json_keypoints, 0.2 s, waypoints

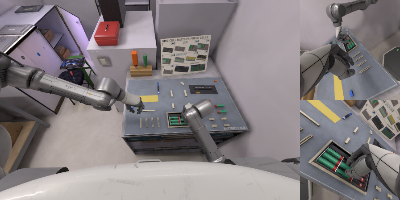R 425 -252 51, -26 -2 -96, 96 0 -26, 12, tips 16 36 134, 26 64 135, 6 64 135, -11 47 60. L 444 68 147, 0 0 -100, 2 100 0, 12, tips 16 -36 134, 25 -65 135, 6 -65 135, -11 -44 71. Base. Camera 125 -3 750, 55 -2 -84, -4 -100 0
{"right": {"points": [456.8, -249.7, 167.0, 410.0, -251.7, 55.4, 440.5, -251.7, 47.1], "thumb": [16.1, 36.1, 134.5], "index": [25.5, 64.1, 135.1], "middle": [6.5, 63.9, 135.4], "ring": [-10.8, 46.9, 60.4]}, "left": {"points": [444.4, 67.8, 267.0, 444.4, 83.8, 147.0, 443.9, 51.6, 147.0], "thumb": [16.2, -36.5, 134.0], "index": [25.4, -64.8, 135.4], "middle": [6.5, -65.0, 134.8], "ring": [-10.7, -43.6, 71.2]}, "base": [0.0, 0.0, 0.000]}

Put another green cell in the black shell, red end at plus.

{"right": {"points": [456.2, -254.0, 163.4, 415.6, -253.3, 50.0, 434.9, -253.2, 44.9], "thumb": [14.2, 50.1, 130.5], "index": [23.8, 56.3, 132.5], "middle": [6.2, 57.7, 132.9], "ring": [-10.8, 47.0, 60.4]}, "left": {"points": [444.5, 67.9, 266.9, 444.5, 83.9, 146.9, 444.0, 51.7, 147.0], "thumb": [16.1, -37.1, 133.4], "index": [25.3, -64.3, 135.3], "ring": [-10.6, -43.5, 70.4]}}
